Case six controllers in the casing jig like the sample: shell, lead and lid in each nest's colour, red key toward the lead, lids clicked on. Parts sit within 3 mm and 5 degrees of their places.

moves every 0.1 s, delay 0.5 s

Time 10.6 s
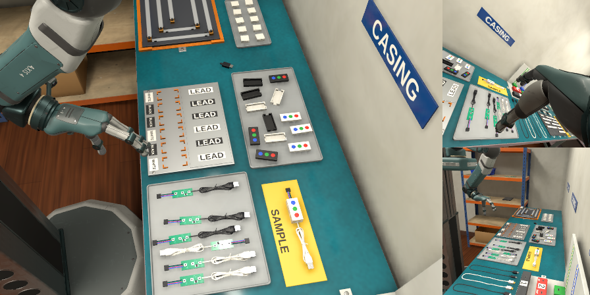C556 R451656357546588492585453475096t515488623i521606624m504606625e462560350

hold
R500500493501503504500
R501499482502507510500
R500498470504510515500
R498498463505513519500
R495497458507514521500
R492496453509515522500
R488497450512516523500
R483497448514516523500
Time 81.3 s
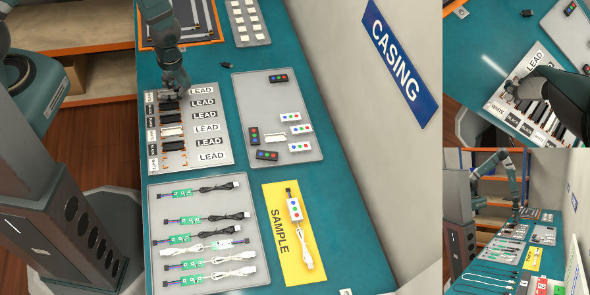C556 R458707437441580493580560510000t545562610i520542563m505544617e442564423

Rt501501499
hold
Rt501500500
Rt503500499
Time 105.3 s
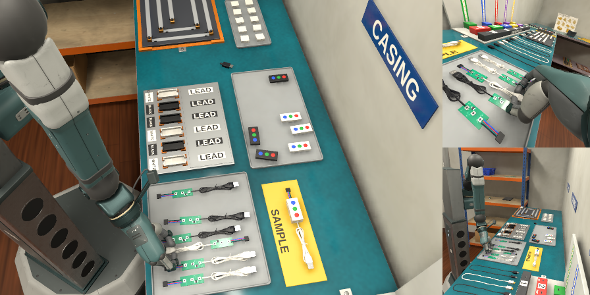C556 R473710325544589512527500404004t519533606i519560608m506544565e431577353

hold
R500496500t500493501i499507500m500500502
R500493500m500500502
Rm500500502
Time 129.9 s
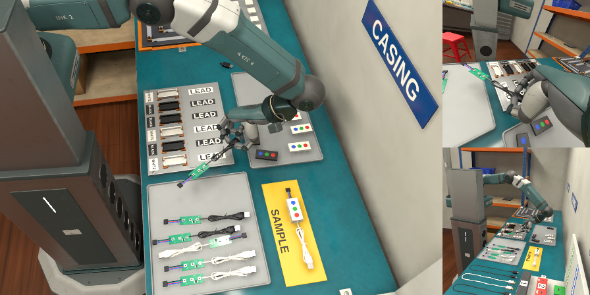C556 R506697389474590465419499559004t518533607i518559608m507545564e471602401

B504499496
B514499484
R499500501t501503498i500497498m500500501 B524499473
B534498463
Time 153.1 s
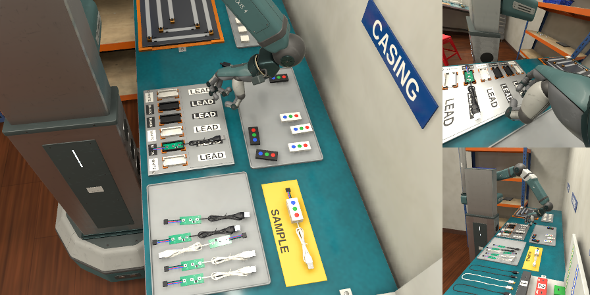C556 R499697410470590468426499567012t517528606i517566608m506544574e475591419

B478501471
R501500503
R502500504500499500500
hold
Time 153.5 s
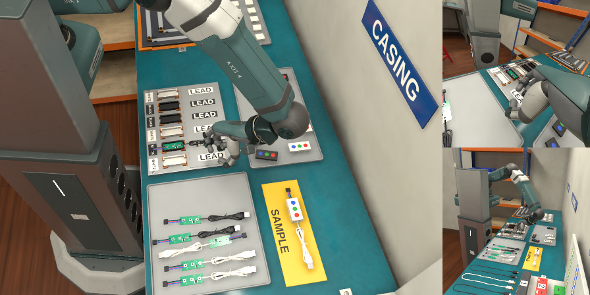C556 R493697368464590475441499581012t517528606i517566608m506544574e472591383

R500499501
hold
hold
R502500500
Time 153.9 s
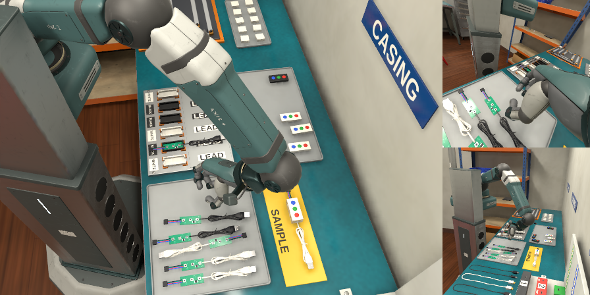C556 R489697354462590478447499585012t517528606i517566608m506544574e470591373

R510500496
R520500492500499500500
R531500489
R537500487500499500500
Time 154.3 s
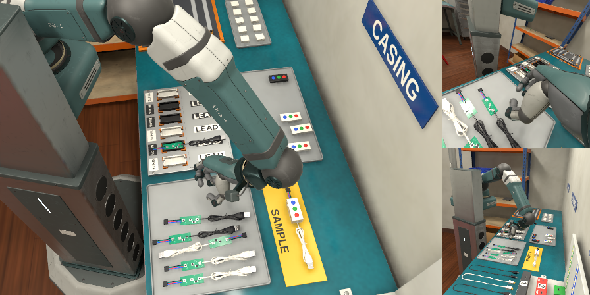C556 R490697354462590478446499584012t517528606i517566608m506544574e470591374

R534501488500499500500
R526501491
R514501496
hold
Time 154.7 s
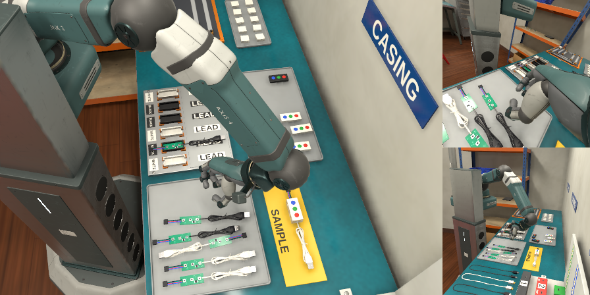C556 R496696352462590477446498584012t517528606i517566608m506544574e473598373

R501500501
hold
hold
hold
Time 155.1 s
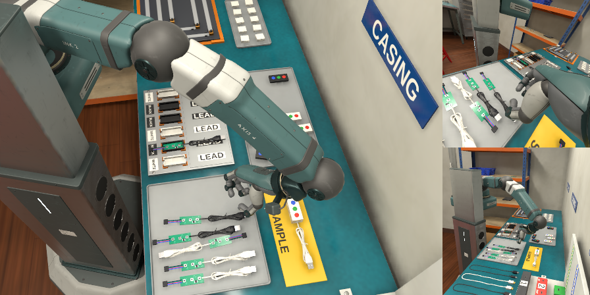C556 R509697347462590477445498583012t517528606i517566608m506544574e475613373

hold
hold
hold
hold
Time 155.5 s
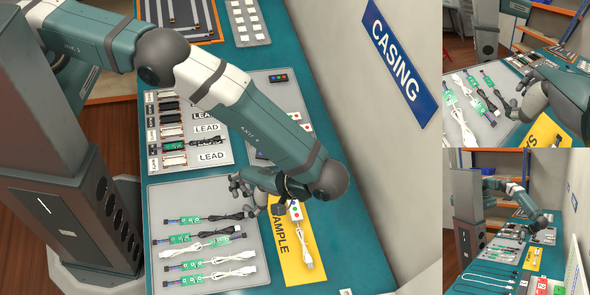C556 R509697347463590477445499583012t517528606i517566608m506544574e476613373

hold
R498510498
R497521496
R497527496500501500500
R498526497
R499520498
R500511499
R500505500
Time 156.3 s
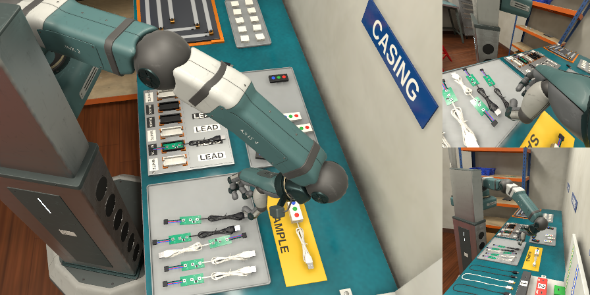C556 R509701346462590477445498584012t517528606i517566608m506544574e475617372

R500501501
R499501505499500500500
R498501509
R498502511499500501500
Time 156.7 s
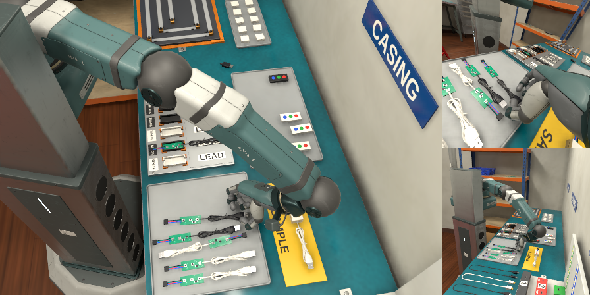C556 R508710345462590478446498584012t517528606i517566608m506544574e475625371

R498502510499500501500
R498501510499499500500
R498501510499499500500
R499498504
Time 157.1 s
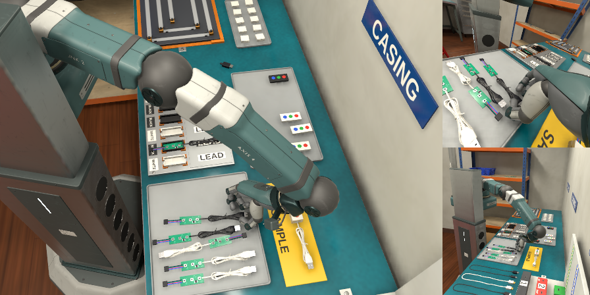C556 R508710347462590476446499584012t517528606i517566608m506544574e476623372

R500495498
R500491497
R500488499
R500487500
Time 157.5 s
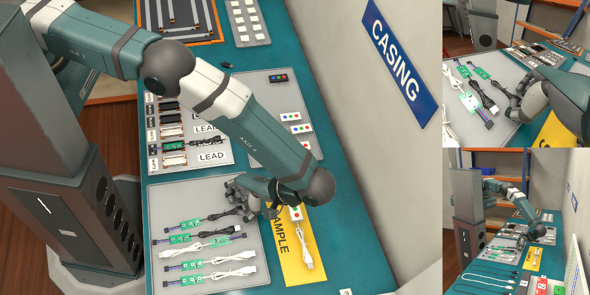C556 R507711352462589474445500583012t518528606i517566608m506544574e477619375

R500488500
R500492500
hold
hold
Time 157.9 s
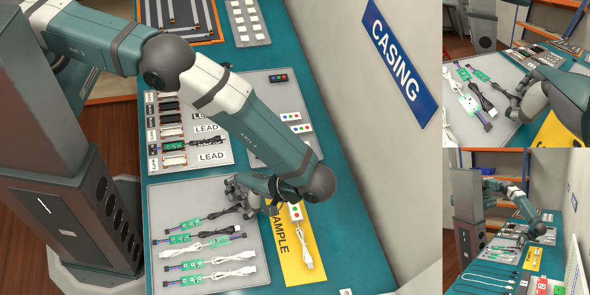C556 R507707351462589475445500583012t517528606i517566608m506544574e477616375

hold
hold
hold
hold
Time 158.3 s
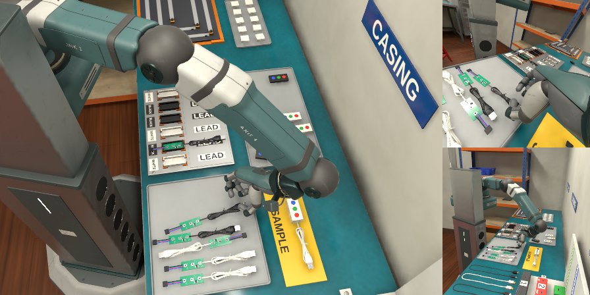C556 R507704351462589475445500583012t517528606i517566608m506544574e476613375

R499510498500501500500
R499518497
R500518498
R500513499
R499509500
R500505500
hold
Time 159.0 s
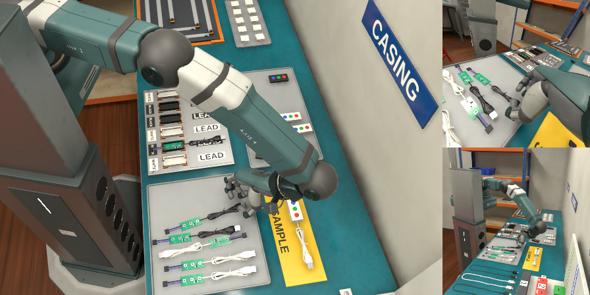C556 R507708350461589475446500584012t517528606i517566608m506544574e476617374

hold
R500502500t500505500i500495500
hold
Ri501495500
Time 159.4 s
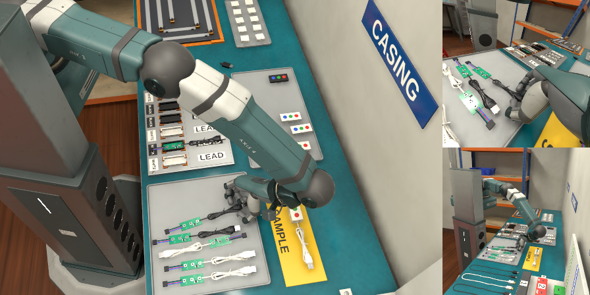C556 R507712350461589475446500584012t517528606i517566608m506544574e476621374

Ri501495500
hold
hold
Rt500499499
Rt500503498i500495497m500500498
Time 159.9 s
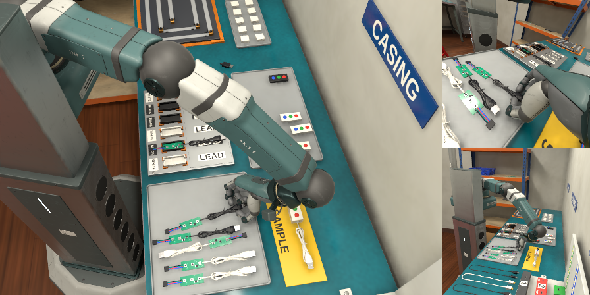C556 R507712350462589475445500584007t518532606i518563608m507544574e476621374

Rt500507496i501491495m500500497
Rt501509496i502491495m500500497
Rt501510496i502490496m500500497
Rm500500497
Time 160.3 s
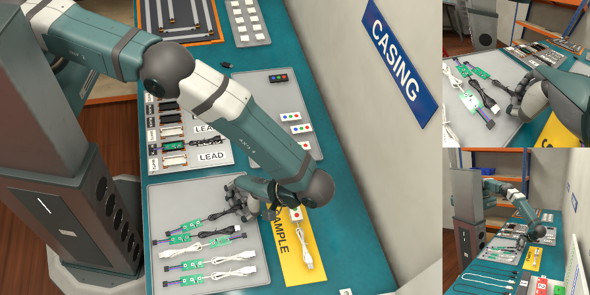C556 R507712350462589475446500584005t518532606i518561608m507544574e476621374

Rm500500497
R500501500m500500497
R500500500
R500498500t500509496m500500497
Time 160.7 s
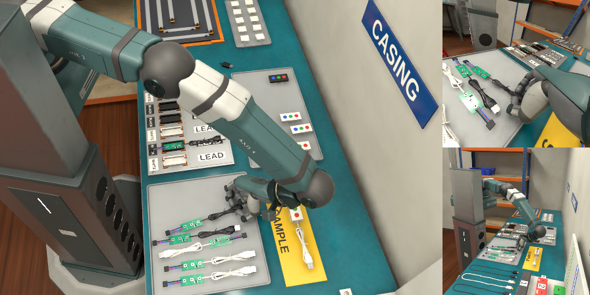C556 R507712350462589475446500584004t518533605i519560607m507544570e476621374

R500496501t500508496m500500497
R500493501t500504498i501494497
R500491500t500501499i500497498m500501498
R500488500m500501500
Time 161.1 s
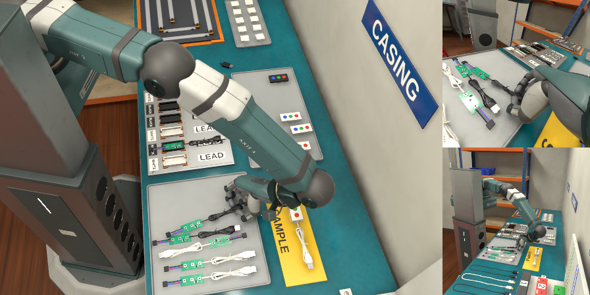C556 R507712350462589475446500584003t518533606i519560608m507544567e476621374

R500487500m500500501
R500491500m500500502
Rm500500503
Rm500500502
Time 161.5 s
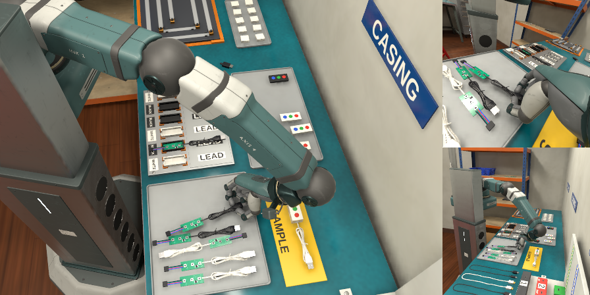C556 R507709350462589475446500584003t518533606i519559608m507544564e476618374

hold
hold
R494489505501499500500
R488479510501498499500
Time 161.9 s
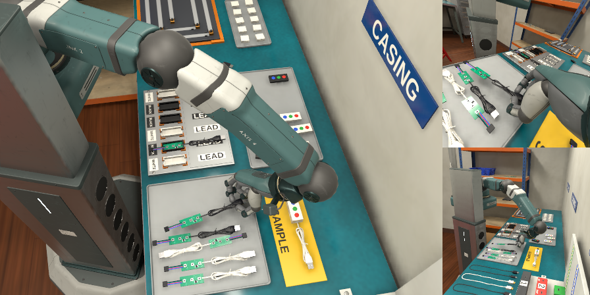C556 R507706350462589475446500584004t518533606i518560608m507544566e476615374

R477477519501497498500t499501499
R469482525501496498500
R469489524501496499500
R474496519501497499500t500502499i501496498m500500499
R485500510t500503499i501495497m500500498
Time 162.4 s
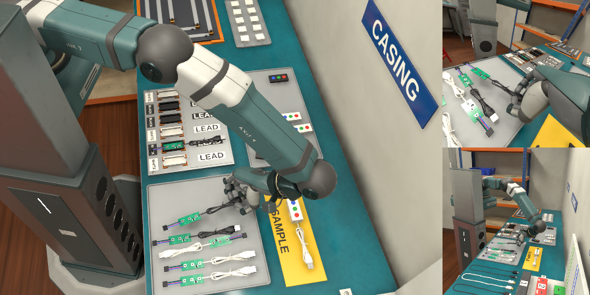C556 R504701352463589475444500583004t518533606i518560608m507544566e476607375

Ri501494497m500500497
Ri501495497m500501498
Rt500501499i501497498
Rm500500501
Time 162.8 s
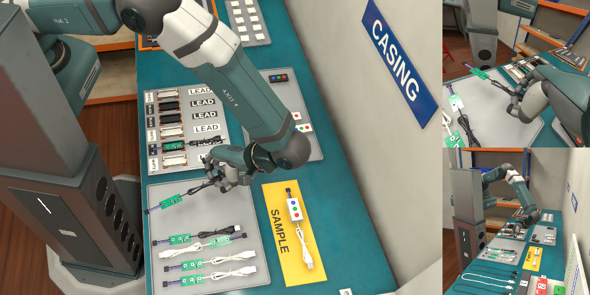C556 R492697362467591474440501580004t518533606i518560608m507544566e472588380

B505500508
Rm500499502 B513500523
R501499503 B523501536
Rt499502499i500496498 B531501545
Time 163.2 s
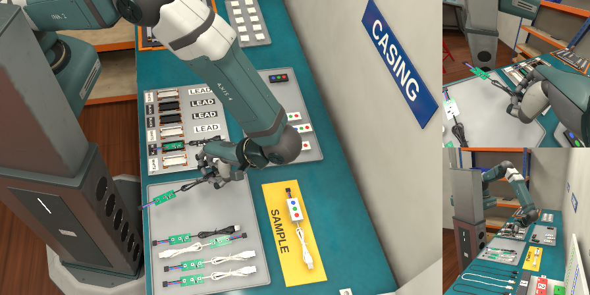C556 R491697363467591474439501580004t518533606i518559608m507545564e471587380

B536501552
Rm500500499 B539501560
B540502564
R500500501 B539502564
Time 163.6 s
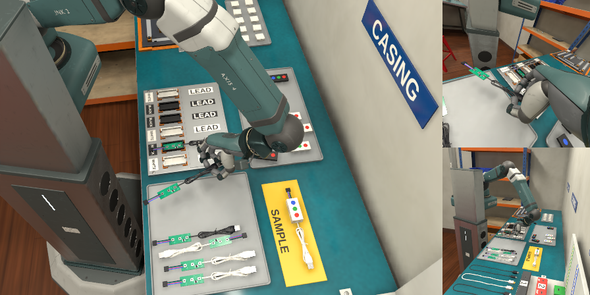C556 R494697375469591472433500574004t518533606i519560608m507544565e473587391

B535501558
B529501547
B522500536
R500500498 B513500521
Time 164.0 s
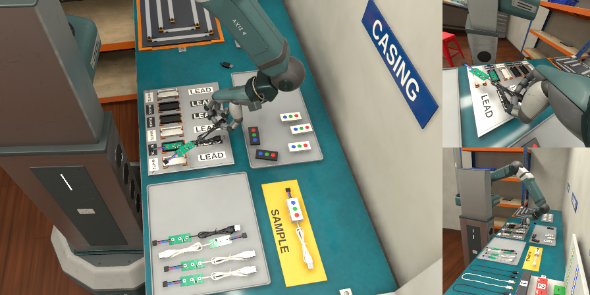C556 R498696411474591466421500561004t517533606i518560608m507544565e474587422

B505500507
R500500497 B504500495
B509499483
B516499470
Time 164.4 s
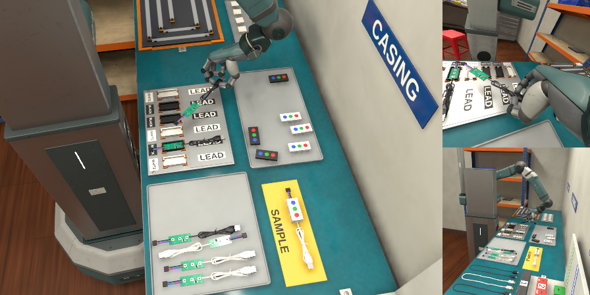C556 R495696440480590462412501548004t517533606i518560608m507544565e470587448

B523499457
R500500499 B528498446
B532498436
B536497430
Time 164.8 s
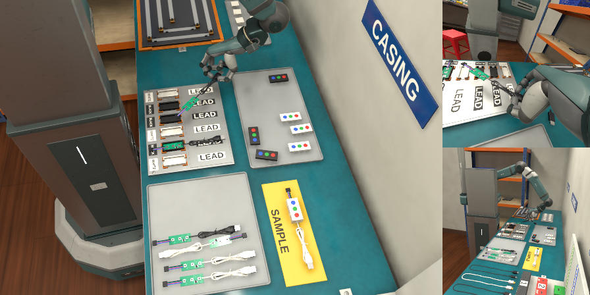C556 R495697441480591463413500549004t517533606i518560608m507544565e470587449

B540497424
B541496421
R500500500 B542496420
B541496423
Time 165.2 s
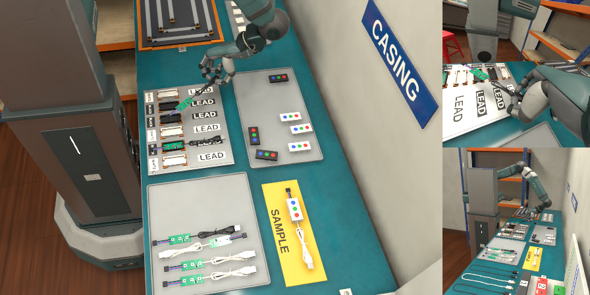C556 R493697438474591466421500561004t517533606i518560608m507544565e469587449

B539496427
B537497432
B534497440
B530497446
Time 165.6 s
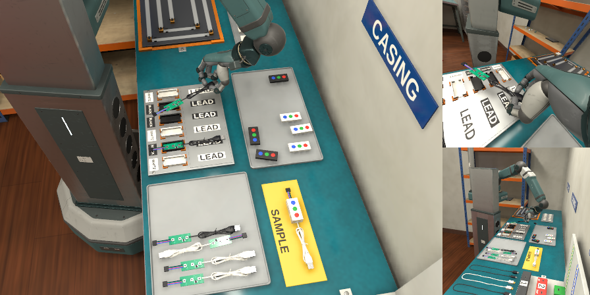C556 R489697432467591473437500578004t517533606i518560608m507544565e469587449

B524498456
R500500500 B518498469
B512499479
R501500501 B506499489
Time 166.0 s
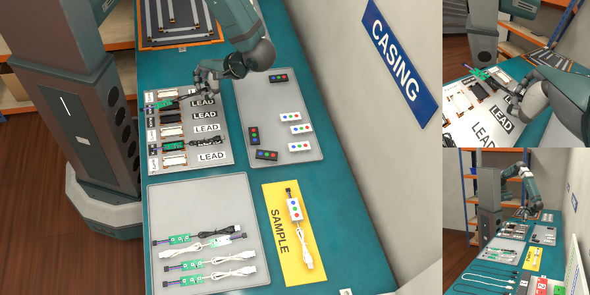C556 R484697429462591481455500589004t517533606i518560608m507544565e468587449

hold
hold
R510507493498501500500 B500500500
R520515486496503500500
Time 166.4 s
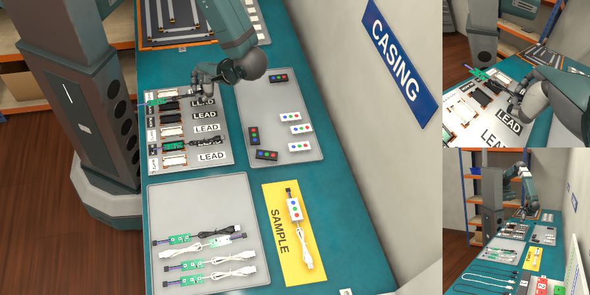C556 R482697428460591485465500594004t517533606i518560608m507544565e468587450

R521520485495503500500
R516519488496503500500
R508512494t500503498
R503504499t500502498m500501499
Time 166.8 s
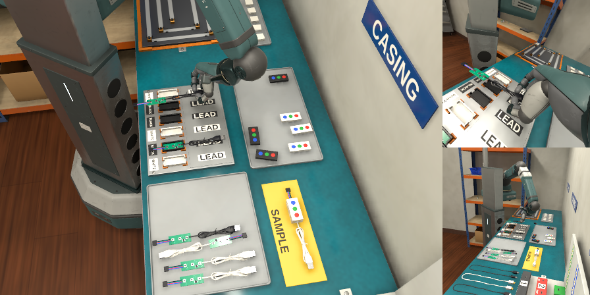C556 R483698427460590484466502594004t517533606i518560608m507544565e469589450

Rt500502499
Ri501497498
Rm500500501
hold
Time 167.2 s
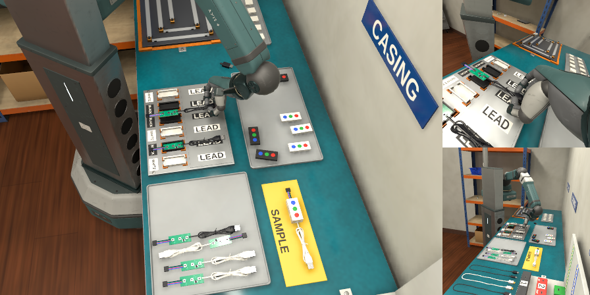C556 R490705422459589481470506595004t517533606i518560608m507544565e472600448

hold
R499504500501499500500i500496498
R498508499503499501500
R499507499502499501500m500500499
